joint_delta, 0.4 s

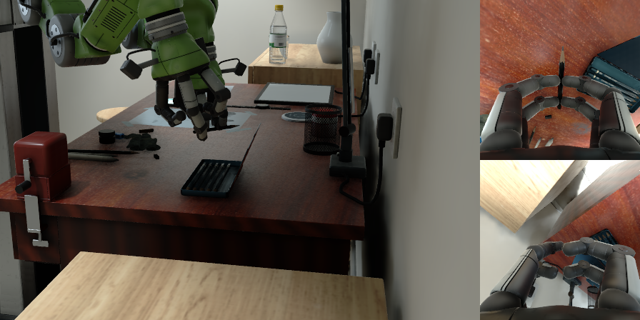R joints 45 14 41 66 141 138 -52, 497 -540 143, 31 0 -95, -72 65 -24, 0, tips 0 0 147, 18 11 108, -18 12 108, -18 -12 108. L joints -50 22 26 60 129 129 -61, 442 -208 57, 13 -3 -99, 43 -90 8, 2, tips 18 10 130, 18 -8 130, -18 -9 130, -18 9 130. Torso joints 648. Camera 705 -1431 376, -16 94 -29, 99 17 1

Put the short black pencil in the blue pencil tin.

R500500500500500501500500i500500500m500500500r500500500 L459581414491519392861498t500498499i500503498m500504498r500496498
